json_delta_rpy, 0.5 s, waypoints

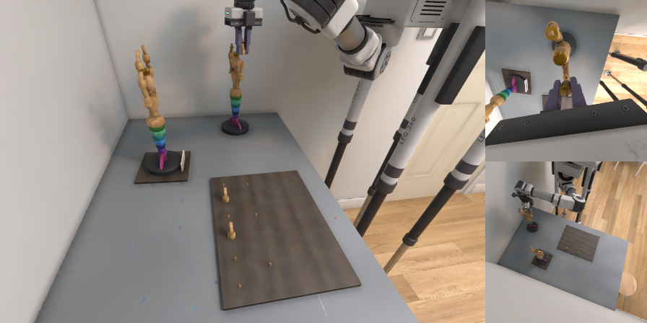R 596 -149 324, 0 -1 -100, -92 -39 0, 18. Base. Camera 679 697 495, -9 -79 -60, -100 9 3

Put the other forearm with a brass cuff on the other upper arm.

{"arm": {"position": {"x": -1.4, "y": 0.1, "z": -28.4}, "rotation": {"roll": -0.4, "pitch": 0.4, "yaw": 0.3}, "grip": 0.10}, "base": {"forward": 0.0, "left": 0.1, "turn_left": 0.0}}
